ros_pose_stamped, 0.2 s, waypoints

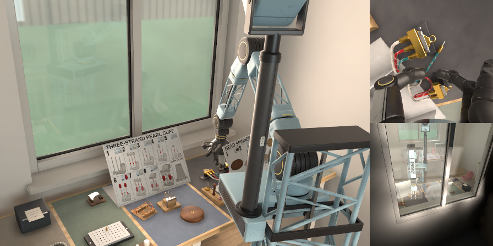R 659 68 47, 1 1 -100, 100 -1 1, 20, tips 0 -23 158, 30 122 159, 0 21 160, -30 124 157. Camera -957 645 1054, 89 -21 -40, -21 -98 4
pose: {position: {x: 0.6589, y: 0.0679, z: 0.0474}, orientation: {x: -0.711, y: -0.703, z: -0.005, w: 0.001}}
gripper: {position: 0.0205}
thumb: {thumb_x: 0.0000, thumb_y: -0.0230, thumb_z: 0.1582}
index: {index_x: 0.0303, index_y: 0.1224, index_z: 0.1591}
middle: {middle_x: 0.0000, middle_y: 0.0208, middle_z: 0.1601}
ring: {ring_x: -0.0303, ring_y: 0.1243, ring_z: 0.1570}

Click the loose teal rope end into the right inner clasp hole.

pose: {position: {x: 0.6608, y: 0.0675, z: 0.0050}, orientation: {x: -0.711, y: -0.703, z: -0.005, w: 0.001}}
gripper: {position: 0.0199}
thumb: {thumb_x: 0.0000, thumb_y: -0.0231, thumb_z: 0.1581}
index: {index_x: 0.0303, index_y: 0.1259, index_z: 0.1556}
middle: {middle_x: 0.0000, middle_y: 0.0209, middle_z: 0.1600}
ring: {ring_x: -0.0303, ring_y: 0.1243, ring_z: 0.1577}
